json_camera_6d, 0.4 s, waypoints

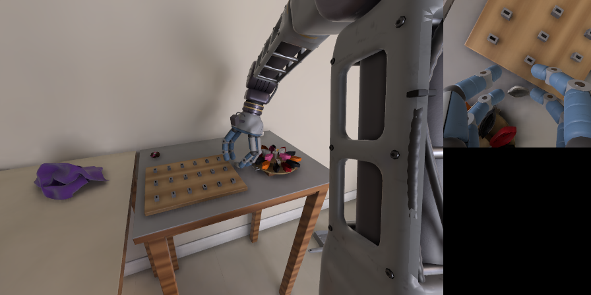R 50 38 569, -26 93 25, -77 -35 53, 37, tips 18 -27 147, 18 26 147, -18 26 147, -18 -26 146. Base. Head -19 28. Camera 344, 0 -88 -47
{"arm": {"position": [0.050, 0.038, 0.569], "rotation": [-0.581, 0.053, -0.812, -0.772, -0.352, 0.529], "gripper": 0.037, "thumb": [0.018, -0.027, 0.147], "index": [0.018, 0.026, 0.147], "middle": [-0.018, 0.026, 0.147], "ring": [-0.018, -0.026, 0.146]}, "base": [0.000, 0.000, 0.000], "head": [-0.334, 0.489]}

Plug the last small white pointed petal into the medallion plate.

{"arm": {"position": [0.050, 0.052, 0.578], "rotation": [-0.574, 0.056, -0.817, -0.778, -0.348, 0.522], "gripper": 0.039, "thumb": [0.018, -0.027, 0.146], "index": [0.018, 0.027, 0.147], "middle": [-0.018, 0.028, 0.147], "ring": [-0.018, -0.027, 0.146]}, "base": [0.000, 0.000, 0.000], "head": [-0.334, 0.489]}
